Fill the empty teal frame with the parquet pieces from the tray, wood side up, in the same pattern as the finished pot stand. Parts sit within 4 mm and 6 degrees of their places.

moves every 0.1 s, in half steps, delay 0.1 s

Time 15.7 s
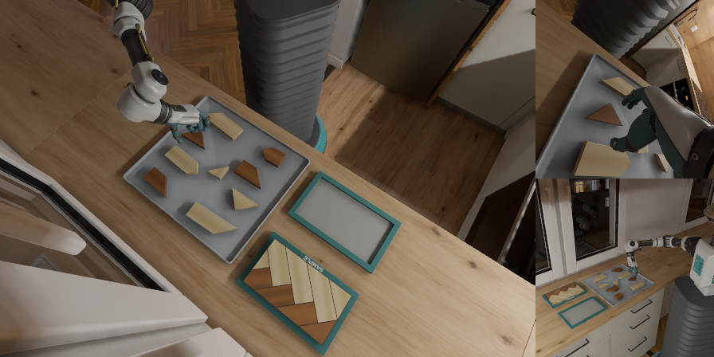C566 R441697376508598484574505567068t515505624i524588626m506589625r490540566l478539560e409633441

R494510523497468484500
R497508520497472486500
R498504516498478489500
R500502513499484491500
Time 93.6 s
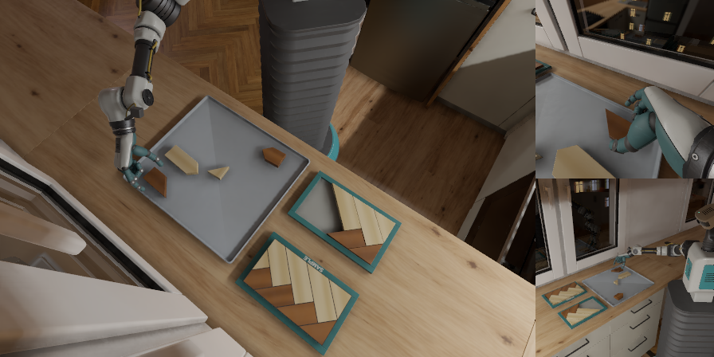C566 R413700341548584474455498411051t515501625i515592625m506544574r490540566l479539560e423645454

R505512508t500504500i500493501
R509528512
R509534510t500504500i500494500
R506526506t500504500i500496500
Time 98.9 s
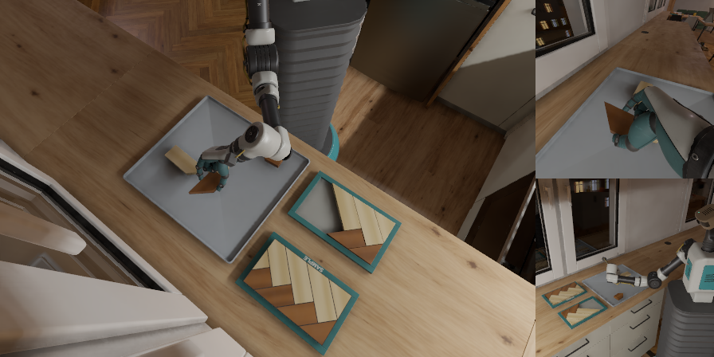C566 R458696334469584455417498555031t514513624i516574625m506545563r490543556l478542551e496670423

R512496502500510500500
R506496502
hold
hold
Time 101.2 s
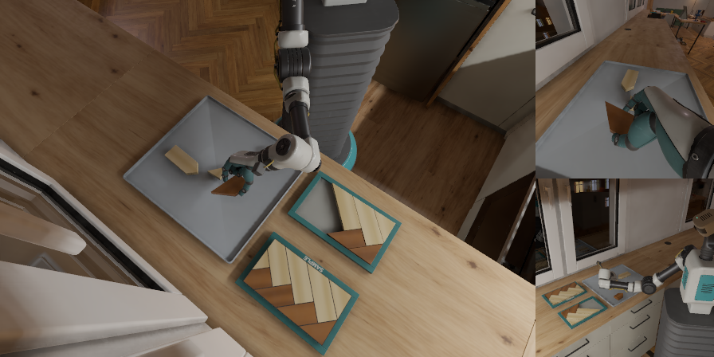C566 R477697331463584460425498566031t515513625i515574626m506545563r490543556l478542551e520666413

B529559475
B531562474
B532563474
Rt500509499i501490498 B533565473
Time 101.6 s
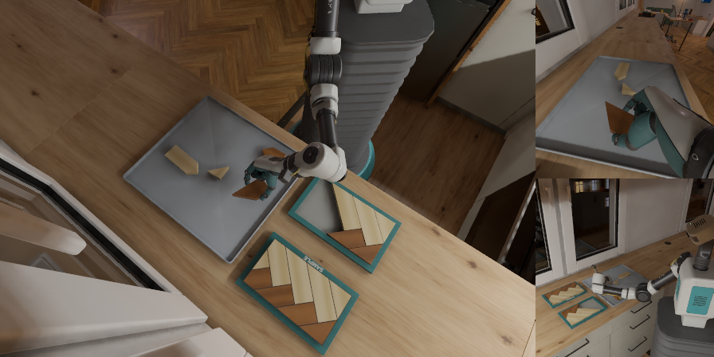C566 R495696327459584463431498572031t515513625i515574626m506545563r490543556l478542551e547666404

B533566472
B533565472
B533565472
B532564473
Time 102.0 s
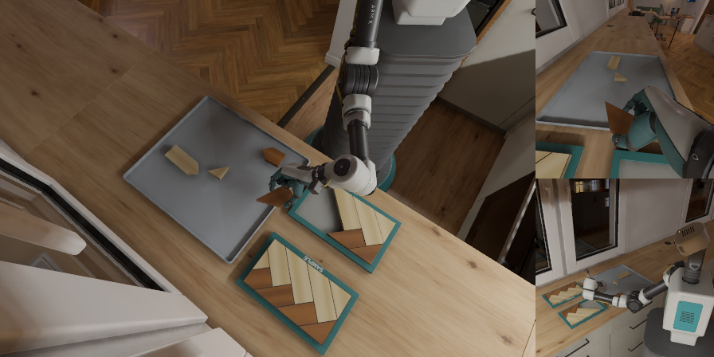C566 R512697322456584467437498578031t515513625i515574625m506545563r490543556l478542551e570666394

B532563474
B530559475
B528556476
B526552478
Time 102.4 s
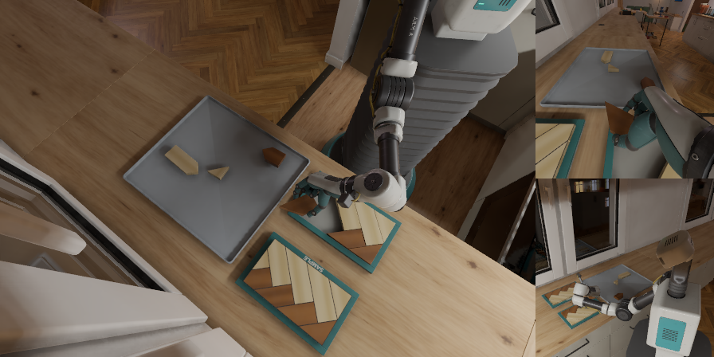C566 R527697316454584470443498582031t514513625i515574625m506545563r490543556l478542551e590666384

B524548480
B521543482
B519538484
B516532487
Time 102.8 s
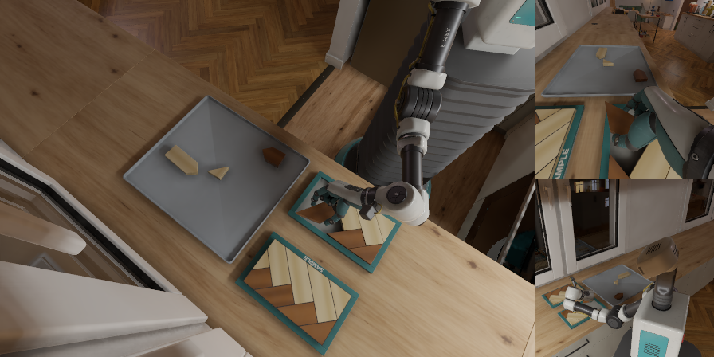C566 R538697310452584473448498585031t514513625i515574625m506545563r490543556l478542551e605666375

B513526489
B509520492
B506513495
B503506497
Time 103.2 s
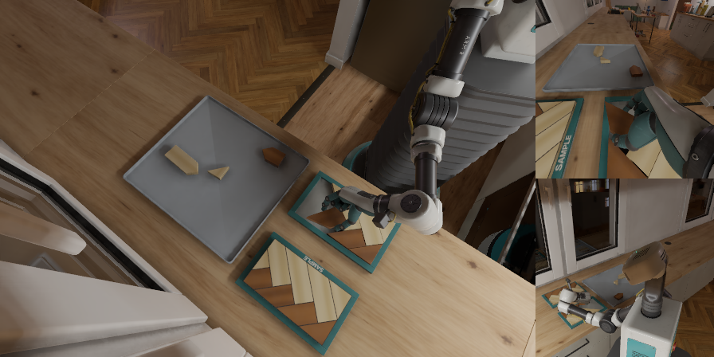C566 R543697308452584474450498586031t514513625i515574625m506545563r490543556l478542551e611666371

hold
hold
hold
hold
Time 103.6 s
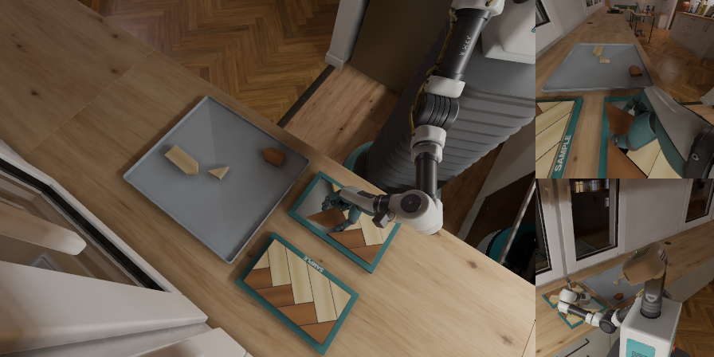C566 R543697308452584474450498587031t514513625i515574625m506545563r490543556l478542551e612666370

hold
hold
hold
hold
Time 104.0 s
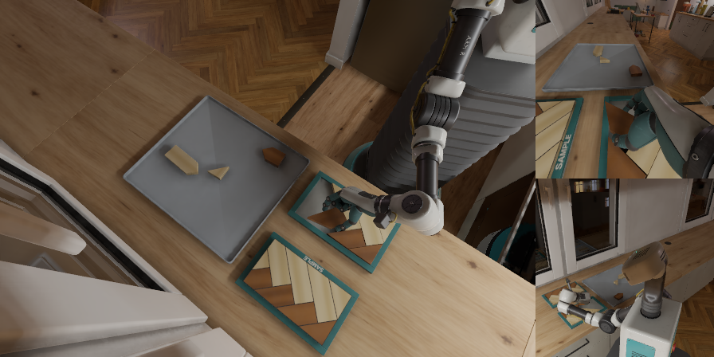C566 R543697308452584474450498587031t514513625i515574625m506545563r490543556l478542551e612666370

R504496501500506500500
R507496498500512500500
R510496495500518500500
R510498495500520500500
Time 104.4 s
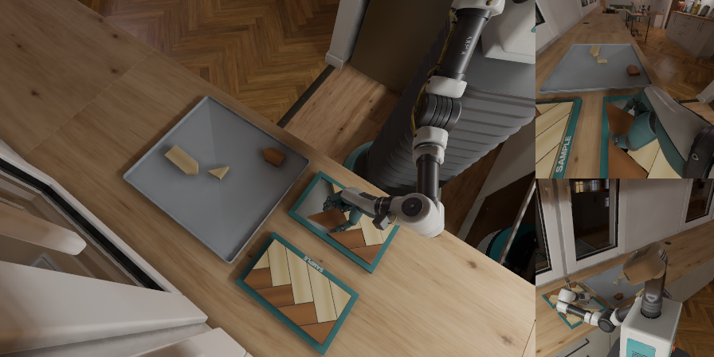C566 R544697307450584478456498590031t514513625i515574625m506545563r490543556l478542551e612663367

R508498496500518500500
R507500498500516500500
R506504500498510499500
R504506499498506499500
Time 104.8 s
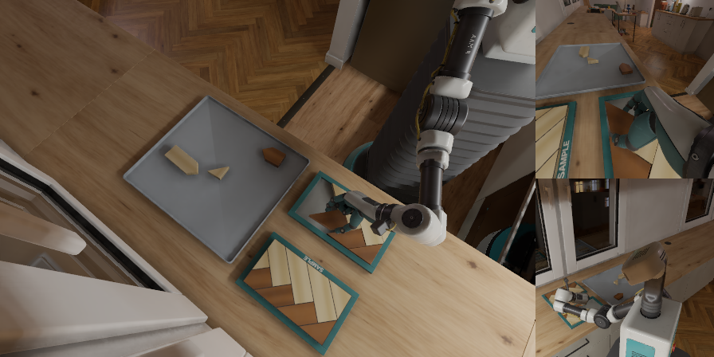C566 R545698307448584483467498594031t514513625i515573625m506545563r490543556l478542551e611658363

R504506501
R504502501500502500500
hold
R502496501
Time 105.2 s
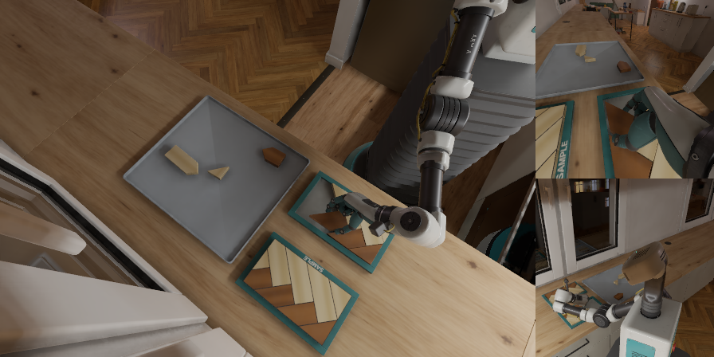C566 R545699307448584483468499595031t514513625i515573625m506545563r490543556l478542551e611658362

hold
hold
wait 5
R496500505494500500500
R492506510488500498500
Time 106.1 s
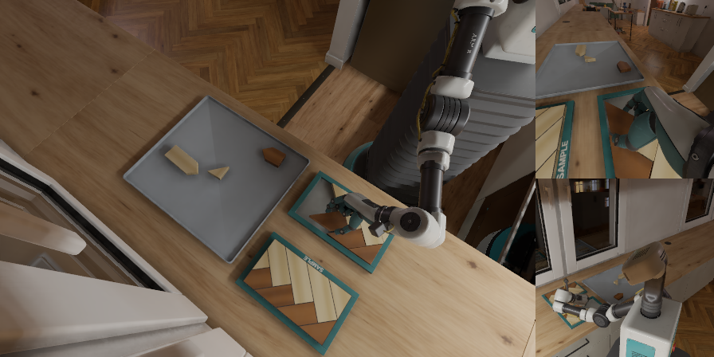C566 R545699306448584483468499595031t514513625i515573625m506545563r490543556l478542551e611658362

R491510514484500498500
R494510511480500497500
R497512508480500497500
R500512506480500497500
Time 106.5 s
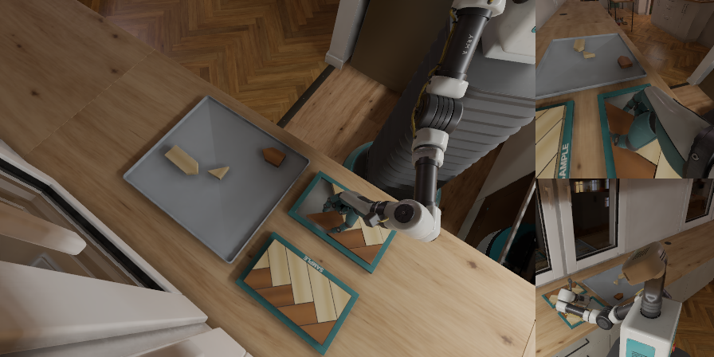C566 R543701308449582475468509594031t514513625i515573625m506545563r490543556l478542551e610662367

R502510505482500498500
R503506503485500499500
R503504503492500499500
R501506503
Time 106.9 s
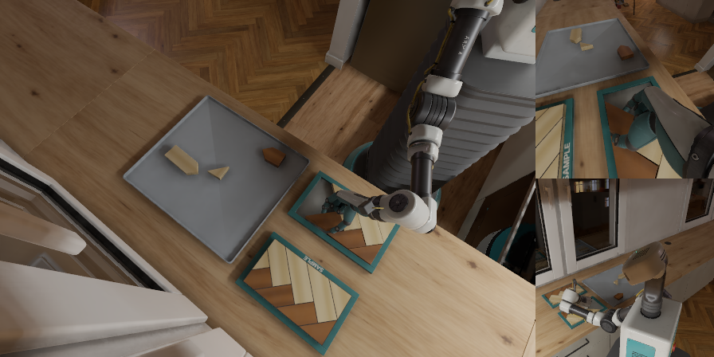C566 R543704308451580465468521592031t514513624i515573625m506545563r490543556l478542551e610666371

R501504503
R502502501
hold
hold
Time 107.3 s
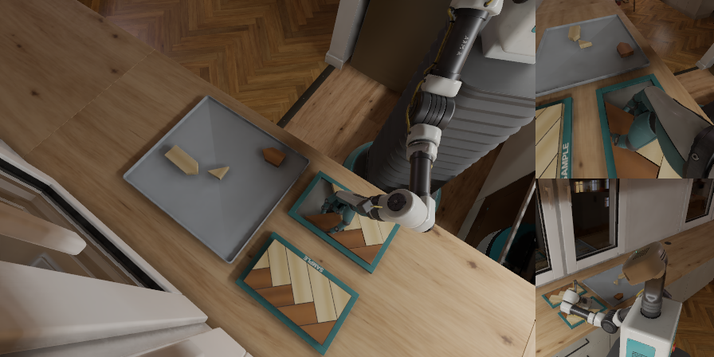C566 R543706308451579464468522592031t514513624i515574625m506545563r490543556l478542551e610667372

hold
R504494501t500505500i501496500
R504494499t500499500i500499500
R507492498t500498500i500502500
R512492496t500496500i500504500
R516494491t500490500i500513500m500499503r500499502l500499501
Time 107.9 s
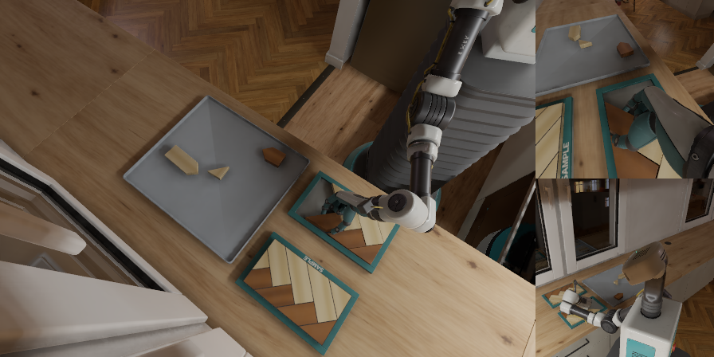C566 R543705308451579464468522592034t514511625i515575625m506545563r490543556l478542551e610667372

R519494483t500489500i500517500m500499506r500496504l501497503
R516494480t501493500i500512500r500499505l500498505
R511494481t501498500m500500506r500499503l500499503
R505496487m500500506r500501504l500500502
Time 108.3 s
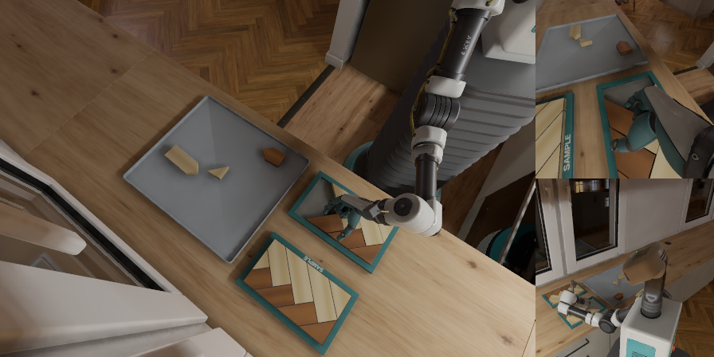C566 R546705304451579464468522592051t515501625i515591626m506544568r490541560l478539555e612664368

Rt500501500l500501503
R503496499m500500503r500501503
R502490501r500500502l500500503
R502472501498498499500
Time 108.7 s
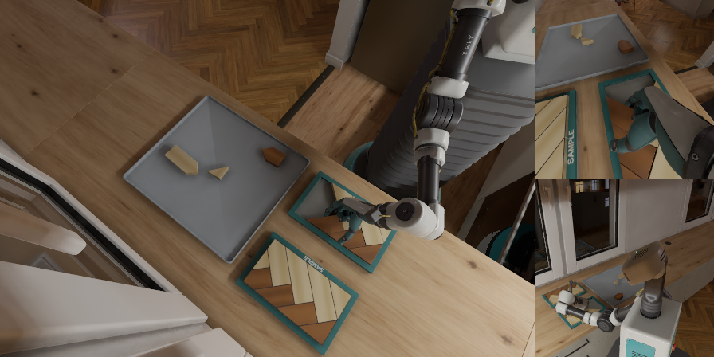C566 R546705303451579464468522592051t515501625i515592626m506543574r490542563l478540558e612664367

R499454502501494498500r500499501
R491450507505484493500r500499501l501500501
R481456512509474488500
R472470513511466487500
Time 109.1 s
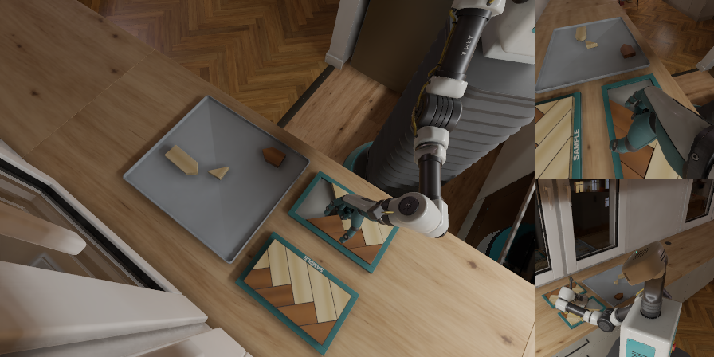C566 R546698303454581463464522591051t515502625i515592626m506543574r490541565l478539559e611664368

R472484513512462485500r500500501
R472492511514462486500
R473494509514464486500
R473494509516464487500
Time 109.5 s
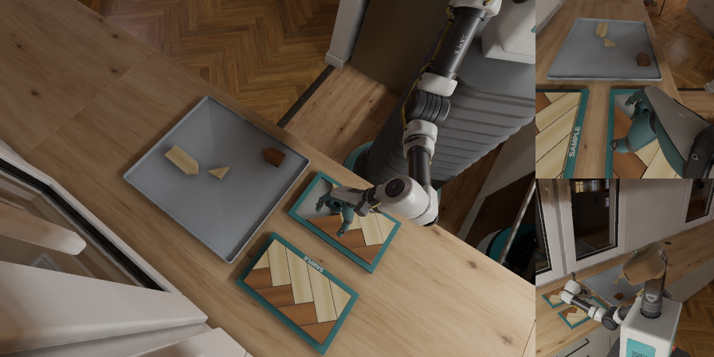C566 R540695305472587460445520581051t515502625i515592626m506543574r490540566l479539560e605665372

R474494512517462489500
R474494512517462489500
R475496510517462489500
R473494509518462492500
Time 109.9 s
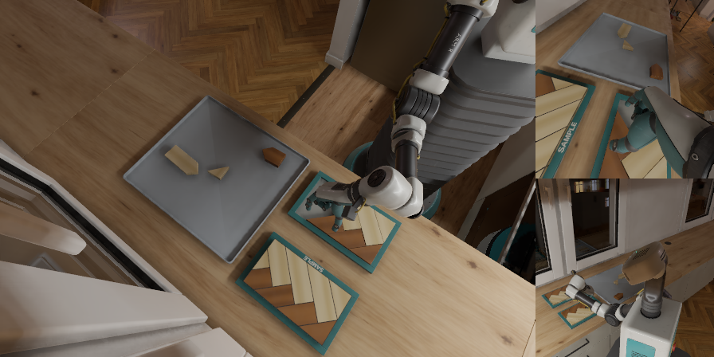C566 R535695307490593466428517567051t515502625i515592626m506543574r490540566l479539560e599665375

R473494509519462494500
R476494508519464494500
R476494508519464494500
R476496508518462496500
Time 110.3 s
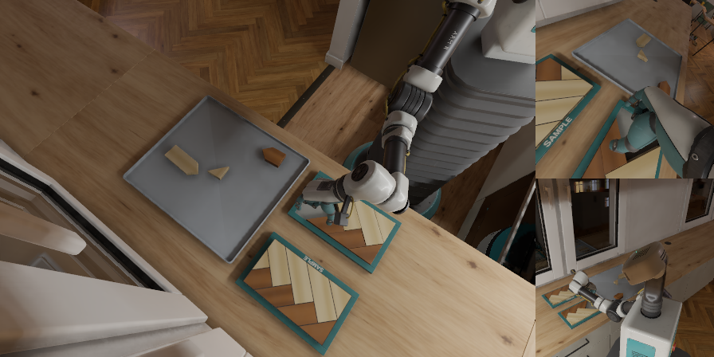C566 R530695309503597477414514549051t515502625i515592626m506543574r490540566l479539560e593662375

R476496508518462498500
R476496508520462499500
R478496509520464499500
R478496509521464501500
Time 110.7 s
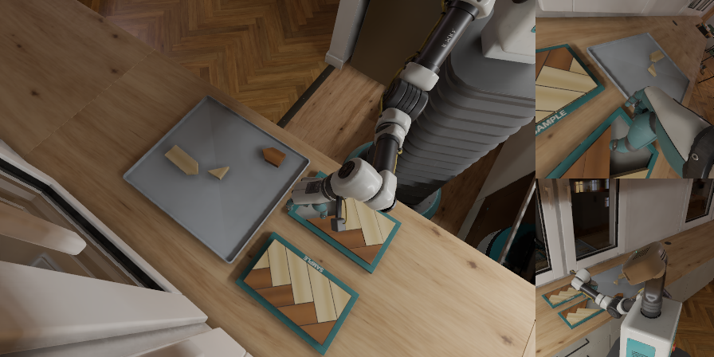C566 R525695311510599491404512526051t515502625i515592626m506543574r490540566l479539560e589659375

R478494509520462503500
R478494507519462505500
R479496510519464505500
R479498510519464505500
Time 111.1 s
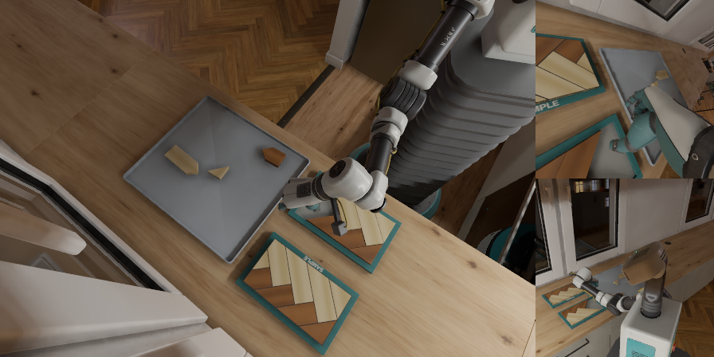C566 R520695313508599510400508499051t515502625i515592626m506543574r490540566l479539560e587657374

R479496510519464507500
R480496508518462509500
R482496508517462511500
R481498510517462511500
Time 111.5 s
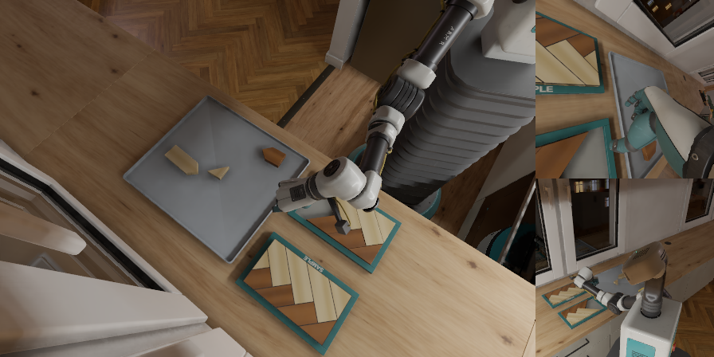C566 R515695315499597524403505475051t515502625i515592626m506543574r490540566l479539560e586657375

R481498510516462510500
R481498510515464512500
R481496510514464514500
R483496511512468513500
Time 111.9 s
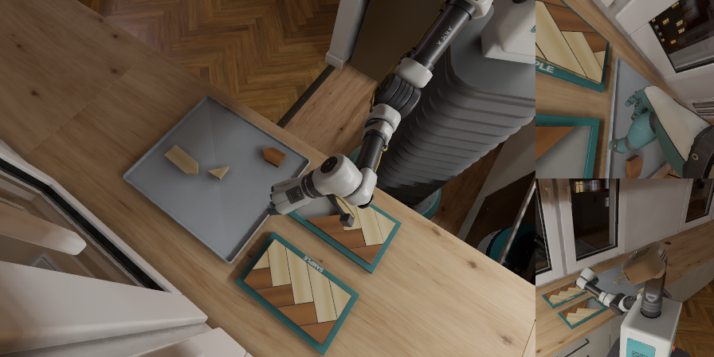C566 R510695317487594532411503454051t515502625i515592626m506543574r490540566l479539560e585659378

R488496509509472510500
R493498508508480507500
R494496506504486506500
R497496503502492505500
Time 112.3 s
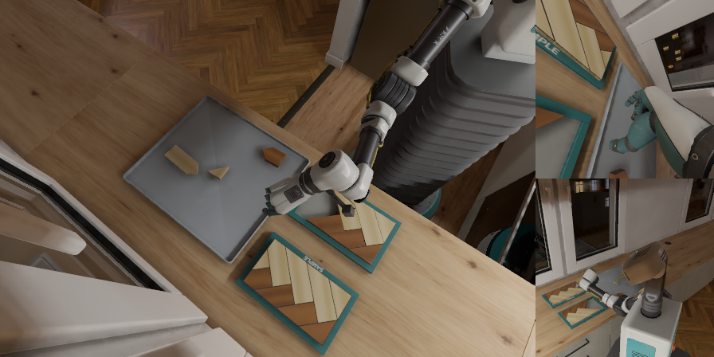C566 R507695319474590535421501438051t515502625i515592626m506543574r490540566l479539560e584661382

hold
R504496501
hold
hold
B500499500
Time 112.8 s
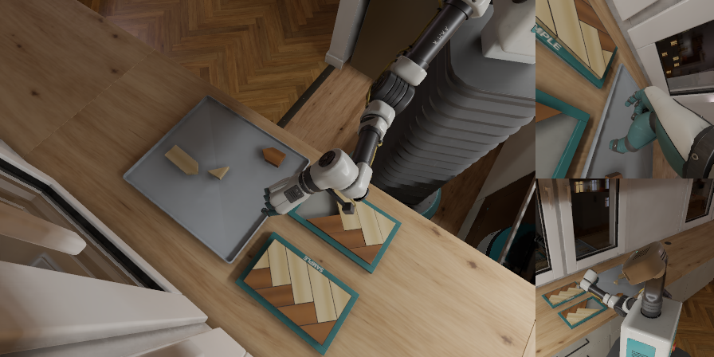C566 R506695319471589535424500435051t515502625i515592626m506543574r490540566l479539560e584662383

B499495500
B497489500
B496482499
B494477499
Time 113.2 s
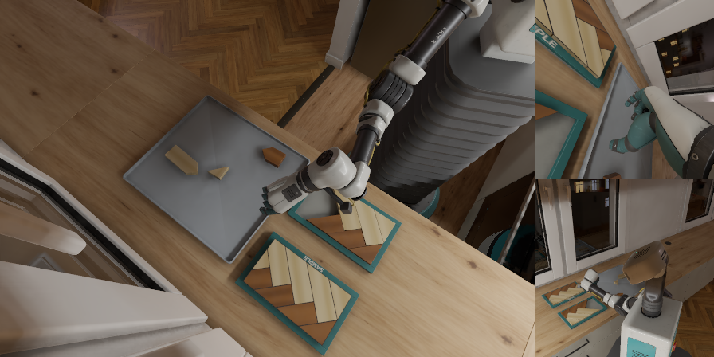C566 R503695321470589535424500435051t515502625i515592626m506543574r490540566l479539560e580662385

B493472499
B492467499
B492463498
B490460498
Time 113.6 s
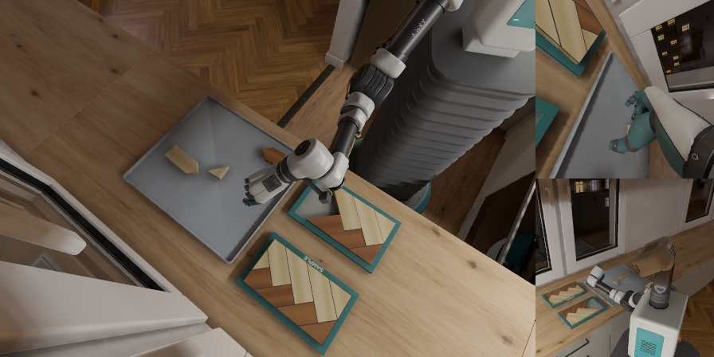C566 R489695328471589535423500436051t515502625i515592626m506543574r490540566l479539560e567662391

B490458498
B489456498
B489454498
B489453498
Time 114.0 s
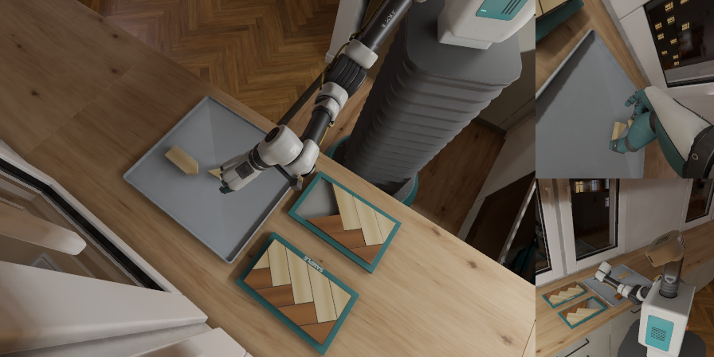C566 R472695337471589536423500436051t515502625i515592626m506543574r490540566l479539560e550662401

B489454498
B489456498
B490458498
B491461498
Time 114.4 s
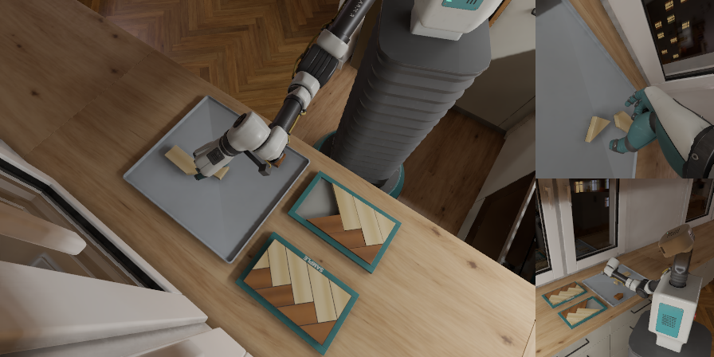C566 R456695346471589536423500437051t515502625i515592626m506543574r490540566l479539560e537662408

B492465498
B492469499
B493473499
B495478499
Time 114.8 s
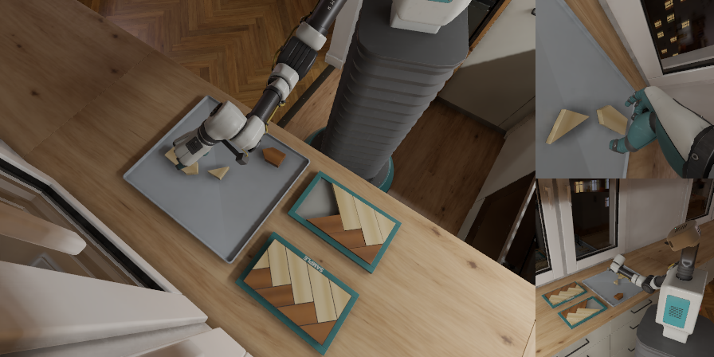C566 R441695354471589536422501437051t515502625i515592626m506543574r490540566l479539560e520662417

B497484499
B498490500
hold
hold
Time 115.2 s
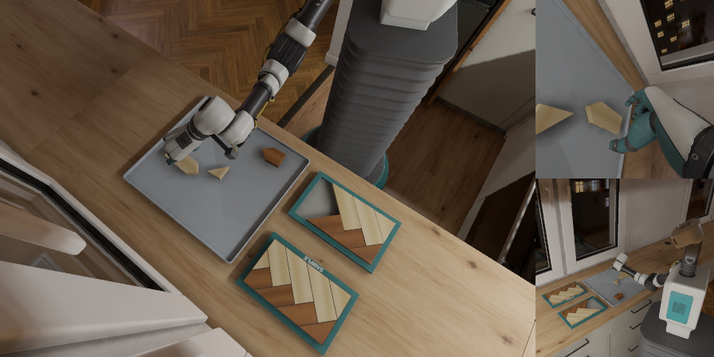C566 R436695357472589536422500437051t515502625i515592626m506543574r490540566l479539560e516662419

hold
hold
hold
hold
